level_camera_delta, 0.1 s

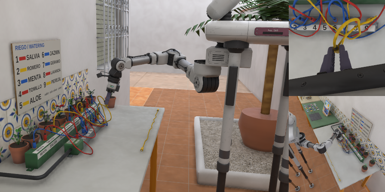R -204 413 1555, -29 96 -2, -9 -1 100, 12. Base. Camera 592, 1 23 97, 100 -2 0

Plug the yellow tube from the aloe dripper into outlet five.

R471517478499508517488
